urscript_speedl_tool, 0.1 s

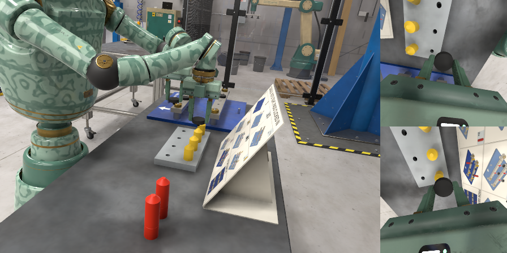R 55 297 826, 0 100 0, 98 0 -22, 40. L -33 296 1027, 0 100 0, -98 0 22, 40. Base. Camera 464, 3 37 93, 100 -9 0

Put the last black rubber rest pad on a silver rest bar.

speedl(in_tool([0.000, 0.000, 0.000, 0.00, 0.00, 0.00]), a=5) # right
rq_move(184) # right
speedl(in_tool([0.000, 0.000, 0.000, 0.00, 0.00, 0.00]), a=5) # left
rq_move(184) # left
set_base([0.000, 0.000, 0.00])
